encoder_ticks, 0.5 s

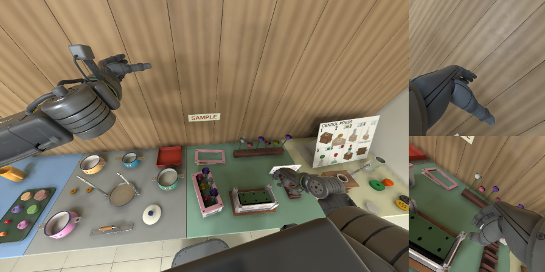R joints -42 27 34 124 50 -57 1, 299 -405 157, 2 17 -98, 99 -17 0, 16, tips 12 26 104, 20 54 105, 5 54 105, -8 34 55, -18 33 50. L joints 88 45 -73 132 14 -77 166, 540 62 621, 67 -74 -4, -74 -67 1, 81, tips 13 10 103, 18 -89 104, 3 -90 105, -11 -90 102, -24 -88 86. Torso joints 887. Base. Camera 129 -20 756, 65 -16 -74, -25 -97 0
1572,2354,2434,3454,2620,1403,2059,16,12,26,104,20,54,105,5,54,105,-8,34,55,-18,33,50,3054,2565,1216,3548,2212,1168,3936,81,13,10,103,18,-89,104,3,-90,105,-11,-90,102,-24,-88,86,887,0,0,2048

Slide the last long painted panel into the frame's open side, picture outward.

1731,2500,2357,3273,2431,1389,2050,16,12,25,104,20,54,105,5,54,105,-8,34,55,-17,33,50,3054,2565,1216,3549,2212,1167,3936,81,13,10,103,18,-89,104,3,-90,105,-11,-90,102,-24,-88,86,887,0,0,2048
